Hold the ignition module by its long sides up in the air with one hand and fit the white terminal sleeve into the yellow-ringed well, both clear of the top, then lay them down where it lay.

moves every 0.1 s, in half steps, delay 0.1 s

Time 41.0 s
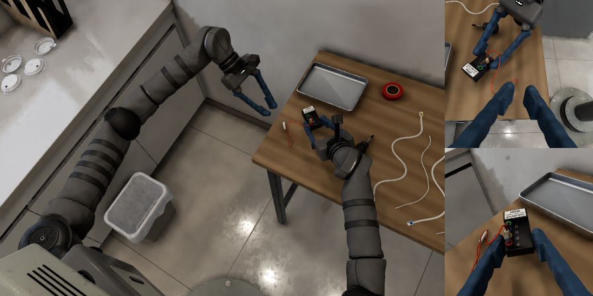C561 R520758403476551583596500527039e529726266 L487734401552573455435499424015e387701383

R518542515502522499500
R508540507
hold
hold
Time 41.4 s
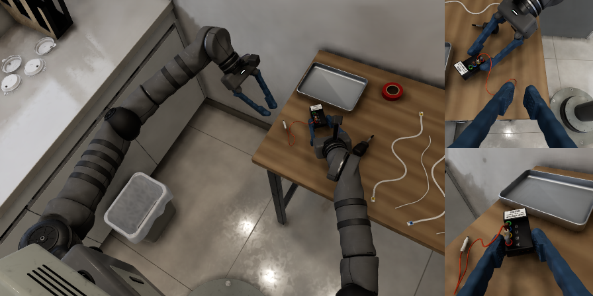C561 R525764406489550586599500512039e526728267 L487734401551573455435499424015e387701383

hold
hold
hold
hold
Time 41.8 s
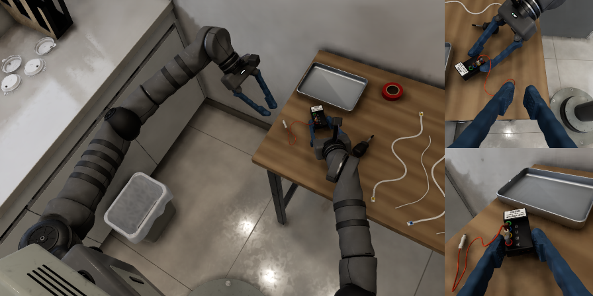C561 R525764406490550586599500512039e526729267 L487734401552573455435499424015e387701383

hold
hold
hold
R500512500499500503500
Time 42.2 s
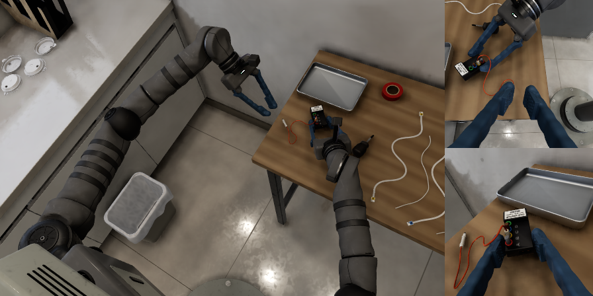C561 R525764406490550586599500512039e526729267 L487734401552573455435499424015e387701383

R500522500499498503500
R500530500
R500526500501498502500
R500518500
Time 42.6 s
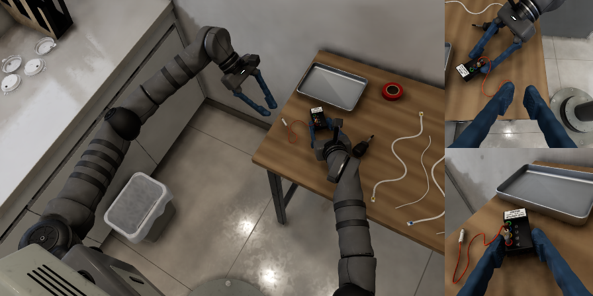C561 R525768406488551585599501513039e525730267 L487734401551573455435499424015e387701383

hold
hold
R499504498498500501500
hold
